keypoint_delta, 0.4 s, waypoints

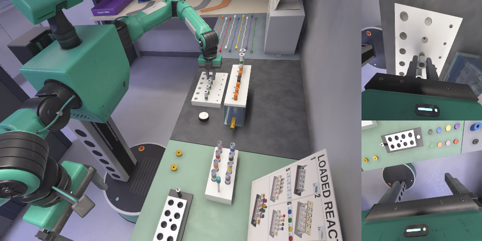R -268 427 149, 0 100 0, -28 0 -96, 110. L 61 674 897, 0 100 0, 96 0 -29, 21. Base. Camera 748, -11 74 67, 99 15 0

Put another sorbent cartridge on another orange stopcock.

R500500500500500500500500500 L501464499481500506520500494 B500500500
